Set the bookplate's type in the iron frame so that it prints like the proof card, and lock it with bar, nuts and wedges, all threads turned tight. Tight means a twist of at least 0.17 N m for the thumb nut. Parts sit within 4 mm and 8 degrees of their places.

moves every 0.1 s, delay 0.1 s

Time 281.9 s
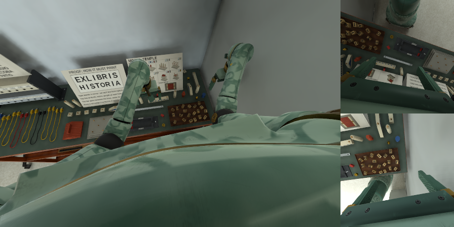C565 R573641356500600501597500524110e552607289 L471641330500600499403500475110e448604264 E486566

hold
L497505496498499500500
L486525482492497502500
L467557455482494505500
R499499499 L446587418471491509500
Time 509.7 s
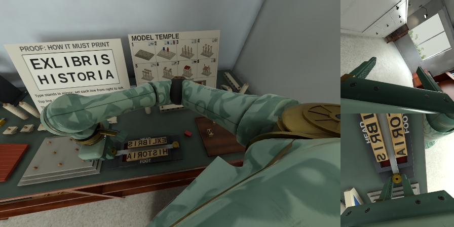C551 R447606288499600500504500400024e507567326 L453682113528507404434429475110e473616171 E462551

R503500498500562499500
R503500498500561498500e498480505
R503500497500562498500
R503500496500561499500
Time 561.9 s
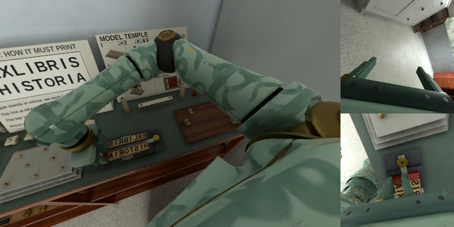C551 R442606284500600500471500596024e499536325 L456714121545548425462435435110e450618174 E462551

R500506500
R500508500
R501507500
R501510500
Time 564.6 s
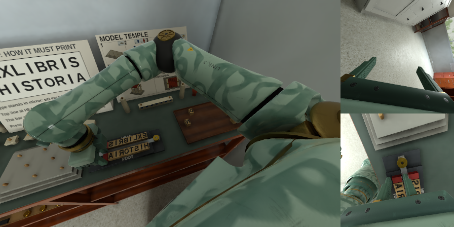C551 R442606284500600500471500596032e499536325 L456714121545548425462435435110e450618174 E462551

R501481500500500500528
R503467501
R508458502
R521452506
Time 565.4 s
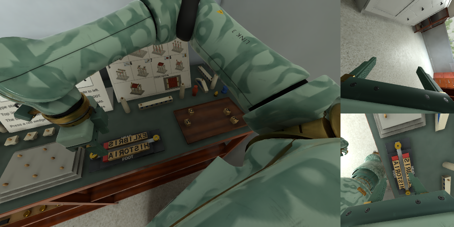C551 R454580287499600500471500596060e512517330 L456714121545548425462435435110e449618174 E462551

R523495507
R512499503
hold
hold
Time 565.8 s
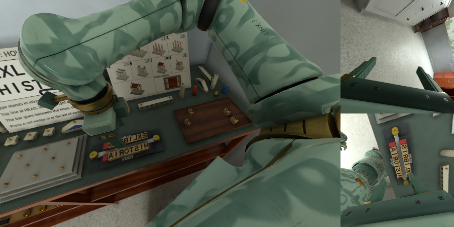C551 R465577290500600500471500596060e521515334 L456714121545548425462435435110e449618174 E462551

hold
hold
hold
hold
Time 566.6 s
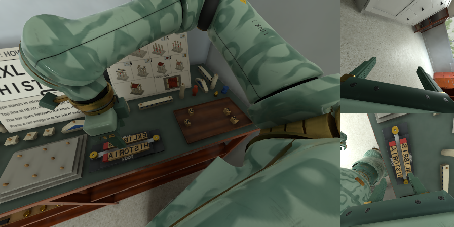C551 R465577290500600500471500596060e521515334 L456714121545548425462435435110e450618174 E462551

hold
hold
hold
hold
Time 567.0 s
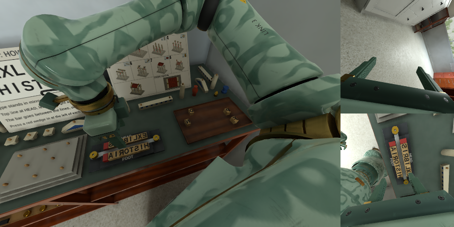C551 R465577290500600500471500596060e521515334 L456714121545548425462435435110e450618174 E462551

done
